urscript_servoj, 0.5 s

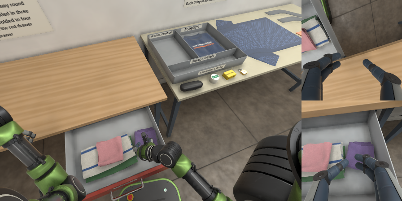R joints -36 -30 131 29 -55 94, 355 -10 810, 60 14 -79, 20 -98 -2, 14, tips 0 -16 145, 12 15 147, -12 15 147. L joints 35 11 126 -24 -100 -149, 422 503 940, 8 1 -100, 24 97 3, 53, tips 0 36 145, 12 -34 146, -12 -34 147. Torso joints 557. Base. Head -10 55. Camera 103 -12 1552, 56 -10 -82, -17 -99 0
servoj([-0.6201, -0.5197, 2.2891, 0.5135, -0.9672, 1.6319]) # right
rq_move(226) # right
set_thumb([0.000, -0.016, 0.145]) # right
set_index([0.012, 0.015, 0.147]) # right
set_middle([-0.012, 0.015, 0.147]) # right
servoj([0.6022, 0.1875, 2.1964, -0.4156, -1.7378, -2.5990]) # left
rq_move(148) # left
set_thumb([0.000, 0.036, 0.145]) # left
set_index([0.012, -0.034, 0.146]) # left
set_middle([-0.012, -0.034, 0.147]) # left
set_torso([0.557])
set_base([0.000, 0.000, 0.0000])
set_head([-0.1731, 0.9593])

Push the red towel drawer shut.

servoj([-0.4341, -0.6999, 2.2994, 0.7344, -0.8172, 1.2086]) # right
rq_move(255) # right
set_thumb([0.000, -0.006, 0.146]) # right
set_index([0.012, 0.006, 0.147]) # right
set_middle([-0.012, 0.006, 0.147]) # right
servoj([0.6008, 0.1879, 2.1952, -0.4171, -1.7372, -2.5984]) # left
rq_move(147) # left
set_index([0.012, -0.035, 0.147]) # left
set_middle([-0.012, -0.035, 0.146]) # left
set_base([0.000, 0.000, -0.0003])
set_head([-0.1725, 0.9614])
